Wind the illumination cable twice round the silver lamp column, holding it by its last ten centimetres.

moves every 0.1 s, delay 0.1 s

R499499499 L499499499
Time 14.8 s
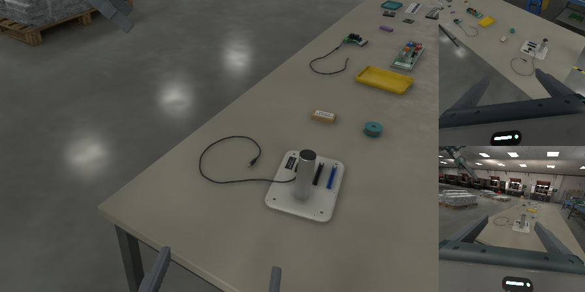C537 R497610329520507598598502480128e423657234 L447584468568573507520491402128e326551499

L505503497500499500500
L513511493500497501490
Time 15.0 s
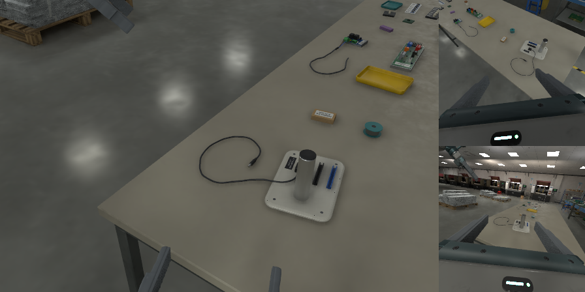C537 R497610329520507598598502480128e423657234 L448584468568573507520491402128e327551499

L525520487500495502500
L535528483500493503500
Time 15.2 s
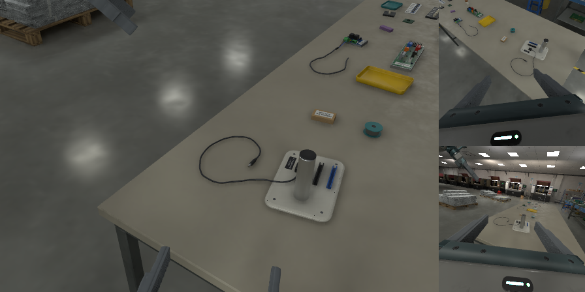C537 R497610329520507598598502480128e423657234 L450586467567574508521491403118e329551500

L540532481500492503486
L539532481500491502500
